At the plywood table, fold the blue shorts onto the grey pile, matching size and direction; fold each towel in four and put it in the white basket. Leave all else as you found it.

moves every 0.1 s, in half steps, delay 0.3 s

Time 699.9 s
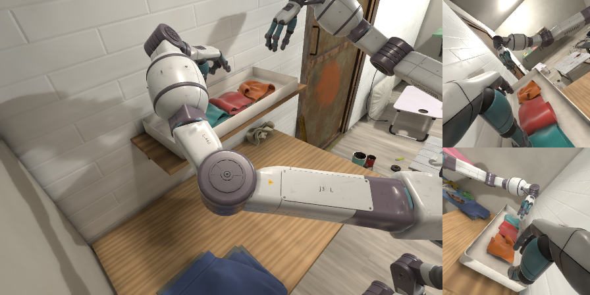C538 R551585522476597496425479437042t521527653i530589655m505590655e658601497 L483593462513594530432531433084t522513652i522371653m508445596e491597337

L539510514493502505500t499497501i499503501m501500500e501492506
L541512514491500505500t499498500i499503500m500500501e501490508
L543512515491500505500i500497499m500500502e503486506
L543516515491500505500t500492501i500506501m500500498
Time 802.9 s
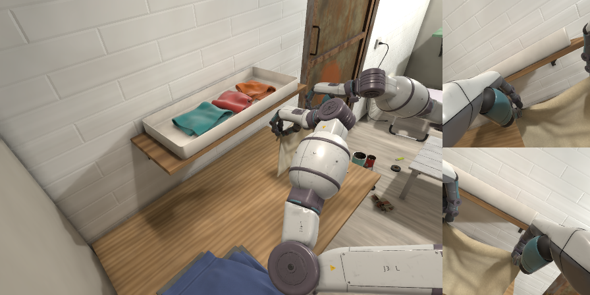C538 R580645484465591522437459566000t520555650i528565654m506567652e718661466 L542645446475591533571541443000t524449651i534430655m507434652e527655318

hold
hold
hold
hold
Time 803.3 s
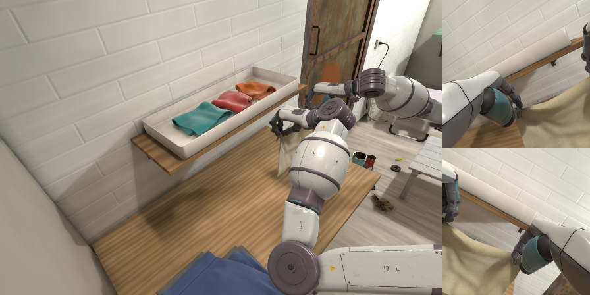C538 R580645484465591522437459566000t520555650i528565654m506567652e718661466 L542645446475591533571541443000t524449651i534430655m507434652e527655318

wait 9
R498510502 L496510502e499498494
R493520505 L491520505e499502490
R491528507 L489526505500502498500
R491526507 L491526505
R498524500 L498524500
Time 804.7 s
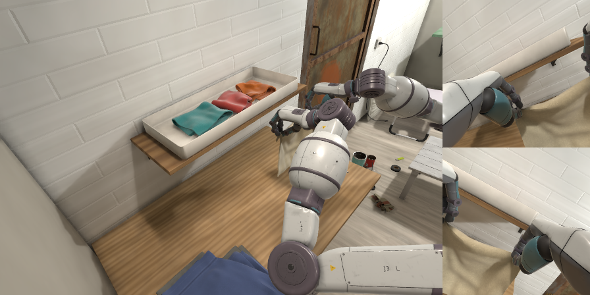C538 R580645485465591522437459566000t520555650i528565654m506567652e718661465 L542645446474591534571541443000t524449651i534430655m507434652e527655318

R505522494498500500500 L505522494498500500500
R509522491 L507522491
R509522491498500498500 L509524491498500498500
R511522487 L511524487
